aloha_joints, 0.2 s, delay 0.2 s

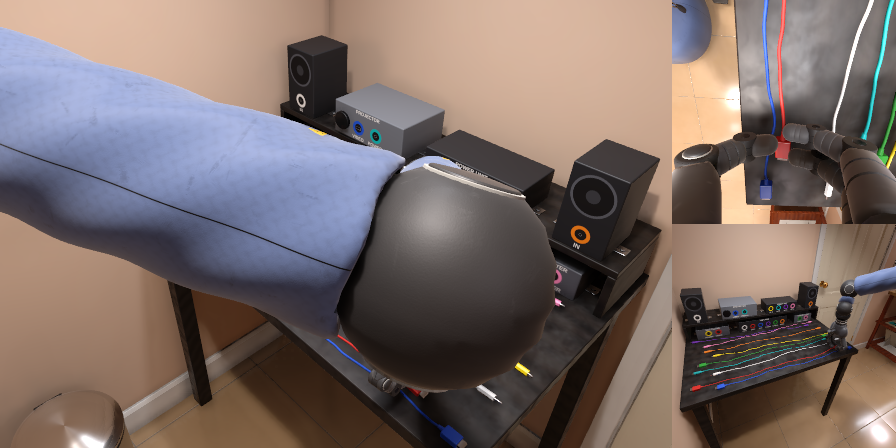R joints 102 122 -128 105 -66 -19 126, 157 -845 25, -7 -8 -99, 60 -80 2, 8, tips 0 -19 159, 15 8 162, -15 16 160. Torso joints 827. Base. Camera -411 -650 775, 80 -10 -60, -12 -99 1
[1.774, 2.125, -2.239, 1.830, -1.158, -0.329, 2.203, 0.05, 0.000, -0.019, 0.159, 0.015, 0.008, 0.162, -0.015, 0.016, 0.160, 0.827, 0.000, 0.000, 0.000]

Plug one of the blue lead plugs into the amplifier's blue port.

[1.787, 2.111, -2.285, 1.808, -1.120, -0.330, 2.194, 0.00, 0.000, -0.006, 0.152, 0.015, -0.005, 0.154, -0.015, 0.004, 0.155, 0.827, 0.000, 0.000, -0.001]
